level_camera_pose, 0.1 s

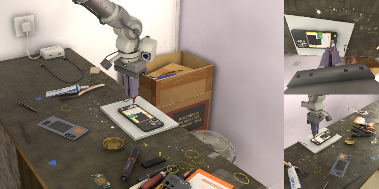R -26 590 1201, 5 99 9, -76 -2 65, 10. Camera 667, 0 45 89, 100 -1 0
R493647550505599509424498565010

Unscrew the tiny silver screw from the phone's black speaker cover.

R494648549500599514404496528001
